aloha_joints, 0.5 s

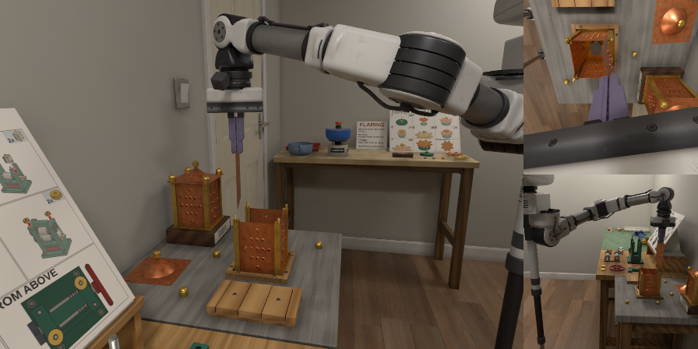R joints -55 105 78 83 -104 -103 46, 783 113 1079, 0 0 -100, 97 23 0, 0. Torso joints 636. Base. Camera 557 794 1188, 24 -94 -23, -97 -24 -2
[-0.963, 1.826, 1.365, 1.455, -1.807, -1.797, 0.797, 0.00, 0.636, 0.000, 0.000, 0.000]

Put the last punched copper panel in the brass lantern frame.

[-0.936, 1.819, 1.390, 1.488, -1.808, -1.767, 0.967, 0.00, 0.635, 0.000, 0.000, 0.000]
